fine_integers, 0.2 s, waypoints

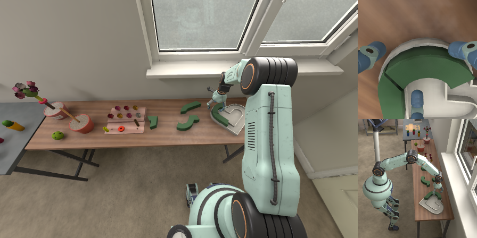R 584 -74 70, 3 1 -100, 28 -96 0, 82, tips 0 -49 147, 42 24 147, -43 25 147. Base. Camera 41 208 763, 53 -1 -85, -3 -100 0
58403,-7372,7045,-30994,-4478,-506,8230,0,-4931,14669,4237,2430,14680,-4279,2451,14687,0,0,0

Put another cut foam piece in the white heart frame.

53539,-597,10957,-30485,-7331,-1042,8423,0,-5003,14670,4334,2491,14697,-4409,2542,14681,-10,22,0
